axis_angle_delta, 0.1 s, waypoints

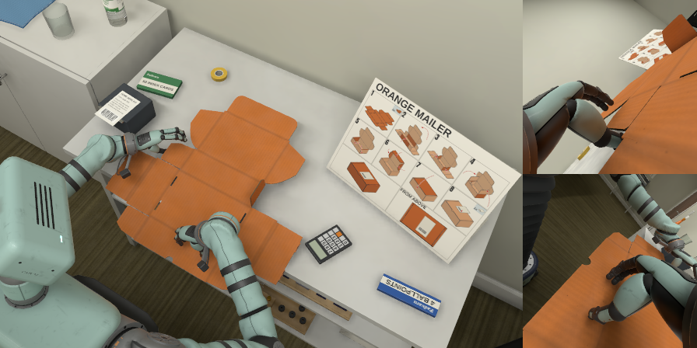R 412 -40 752, 0 0 -100, 3 100 0, 53, tips 13 7 105, 18 72 105, 3 73 105. L 642 175 788, 56 -50 -66, -49 44 -75, 53, tips 12 -6 105, 18 -72 105, 4 -72 105. Base. Camera 8 -496 1989, 47 29 -84, 52 -85 0

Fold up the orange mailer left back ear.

right position: 0.9 0.5 2.0; rotation: 0.60 -0.06 -0.80 0.4; gripper: 5.3; thumb: 0.0 0.0 0.0; index: 0.0 0.0 0.0; middle: 0.0 0.0 0.0
left position: 0.0 -0.5 0.0; rotation: 0.46 0.34 -0.82 0.4; gripper: 5.3; thumb: 0.0 0.0 0.0; index: 0.0 0.0 0.0; middle: 0.0 0.0 0.0
base: 0.0 0.0 0.0
